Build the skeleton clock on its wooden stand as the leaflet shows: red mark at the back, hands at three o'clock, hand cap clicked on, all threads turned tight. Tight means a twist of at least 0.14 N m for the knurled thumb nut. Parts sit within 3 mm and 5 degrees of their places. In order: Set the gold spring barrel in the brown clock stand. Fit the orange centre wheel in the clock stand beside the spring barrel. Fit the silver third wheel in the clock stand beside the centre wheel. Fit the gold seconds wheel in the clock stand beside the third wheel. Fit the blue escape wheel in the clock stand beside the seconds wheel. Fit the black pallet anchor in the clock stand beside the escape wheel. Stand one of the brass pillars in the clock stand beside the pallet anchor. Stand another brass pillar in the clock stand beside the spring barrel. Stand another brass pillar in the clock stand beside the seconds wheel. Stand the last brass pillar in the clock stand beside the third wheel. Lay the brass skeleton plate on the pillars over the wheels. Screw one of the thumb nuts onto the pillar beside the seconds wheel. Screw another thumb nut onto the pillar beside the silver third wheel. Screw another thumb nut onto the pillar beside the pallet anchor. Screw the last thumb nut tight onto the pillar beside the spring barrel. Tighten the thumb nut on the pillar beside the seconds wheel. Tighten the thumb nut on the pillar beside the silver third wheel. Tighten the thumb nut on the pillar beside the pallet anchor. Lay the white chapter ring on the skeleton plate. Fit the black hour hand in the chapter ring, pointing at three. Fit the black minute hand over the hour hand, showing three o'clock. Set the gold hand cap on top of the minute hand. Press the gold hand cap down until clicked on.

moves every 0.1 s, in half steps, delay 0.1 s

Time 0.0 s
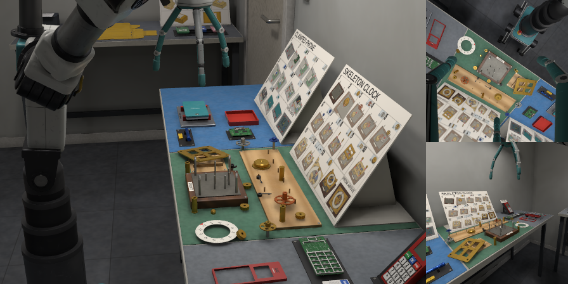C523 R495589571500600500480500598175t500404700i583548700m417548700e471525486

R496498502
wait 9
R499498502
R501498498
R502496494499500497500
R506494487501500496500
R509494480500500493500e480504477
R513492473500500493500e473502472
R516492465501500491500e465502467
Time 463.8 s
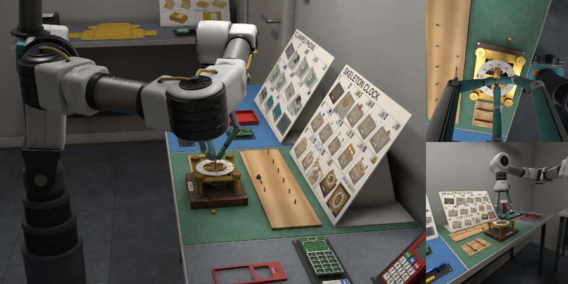C523 R506644575500600500402500518008t500490700i508505699m490506700e499582488

R498500503
R499502504501502503500
R498504506
R499506504
R498506503500500500500
hold
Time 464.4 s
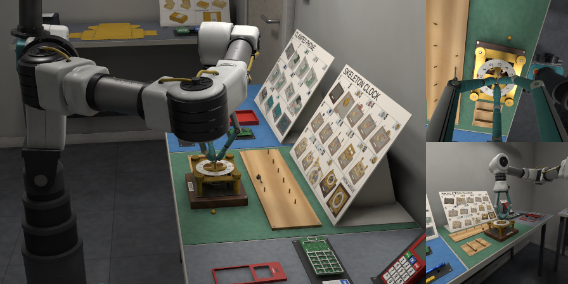C523 R506645576499600500402499519008t500490700i508505699m490506700e499583488

R496504502
R497504501
R497506501
R497510501
R496512502
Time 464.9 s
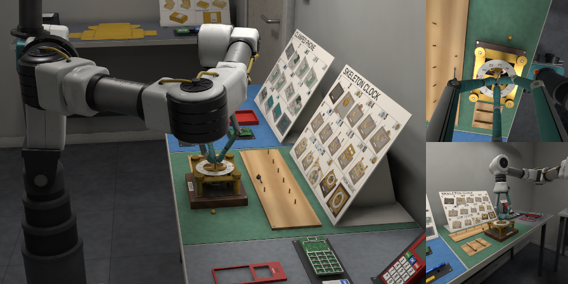C523 R506646576499600500402499519008t500490700i508505699m489506700e499583488

R498514503
R498514503
R499514502
R497512501
R497512501
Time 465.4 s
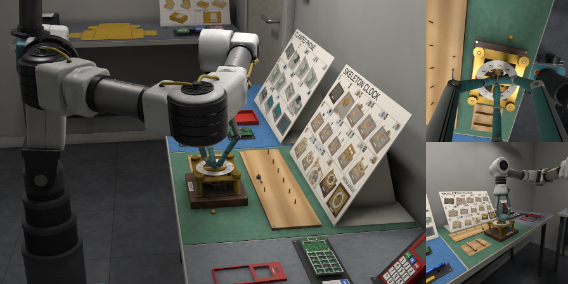C523 R506649576499600500402499519008t500490700i508504699m489506700e499585488

R497510501
Rt500505498i498498499m505496497
hold
R498500503
hold
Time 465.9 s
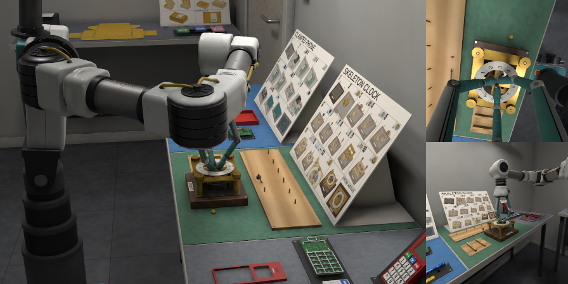C523 R506651576499600500402499519008t500490699i508504699m490506699e499586488

hold
hold
Rt500502499i499499499m502498499
Rt500500501i499500500m500500501
Rt500499500i501501500m499500500
Rt500498500i502501500m498501500
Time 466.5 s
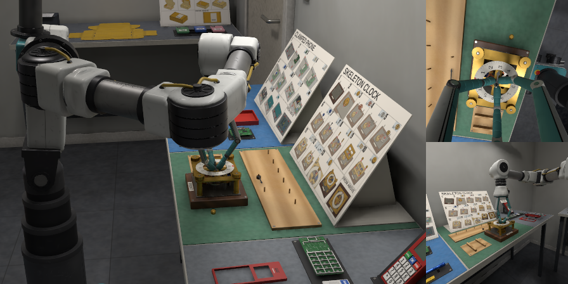C523 R506651576499600500402499519009t500490700i509504699m489507699e499586488

Rt500497499i503501500m498501499
Rt500497500i503501500m497501500
R497498501t500496500i503502500m497502500
Rt500496500m498501500
R499484502t500496501i501501500
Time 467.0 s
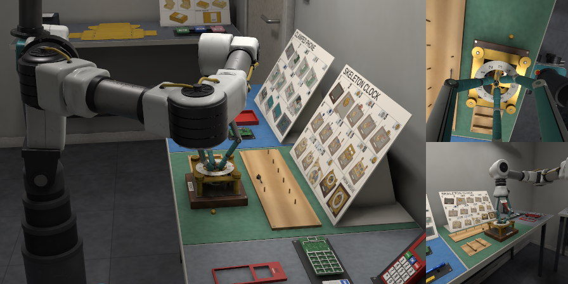C523 R506651576499600500402499519017t500485699i512506699m486508699e499586488

R504458505t500499500
R525444517500504500500i501501500m501500500
R556450535500512500500
R587480554498518499500i501501501m500500501
R606516564498522499500e536502568
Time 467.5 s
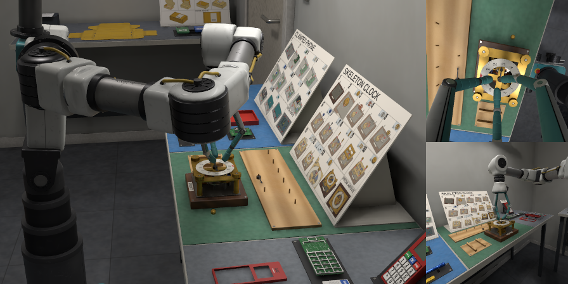C523 R511644579499600500402499522020t500484699i514508699m486509699e502583493

R610550569498522499500t500499501
R606572564501522498500
R589580555501520498500
R565580539501516498500
R539566524499510497500
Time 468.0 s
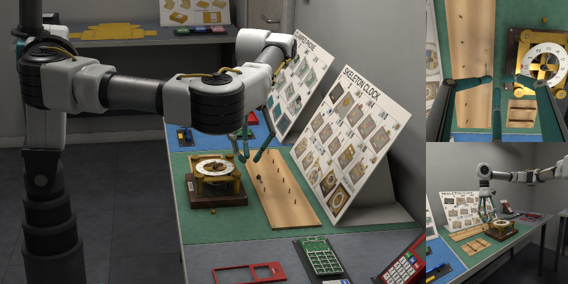C523 R531655590498600500407499535021t500483700i514508700m485509700e508587506

R518540512
hold
hold
hold
hold
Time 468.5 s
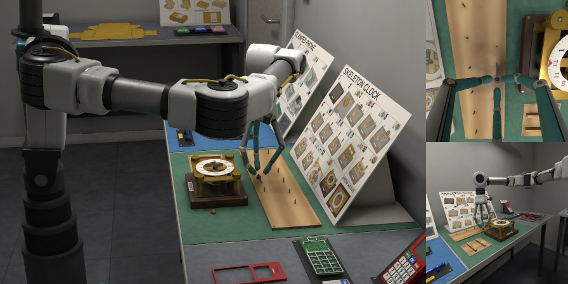C523 R535662593500600500408500538021t500483700i514508700m485509700e509590508

hold
R496502502500492500500
R498506503501484498500
R498510503501476498500
R499510502501474498500
R497510501500474500500
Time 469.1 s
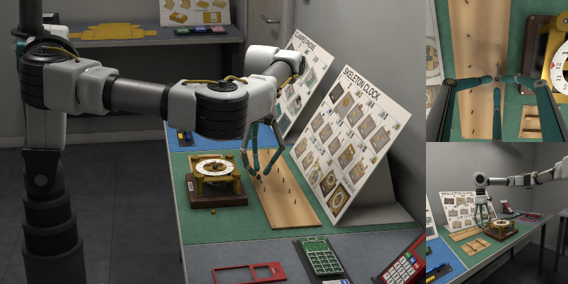C523 R535663593500600500405500531021t500483700i514508700m485509700e509591508

R497510501500476500500
R496512502
R498512503
hold
R499506502
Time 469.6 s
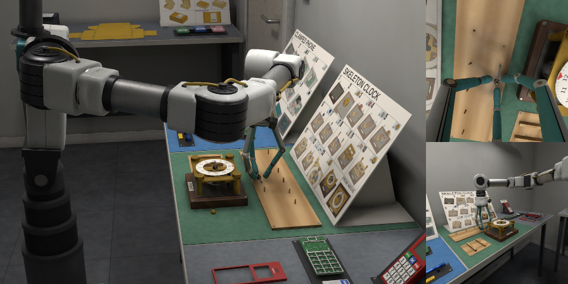C523 R535665593500600500402500519021t500483700i514508700m485509700e508592508

hold
R497502501
Ri501501500
R499498502
hold
Rt500501500
R497498501
Rt500501499
R497498501m500499499
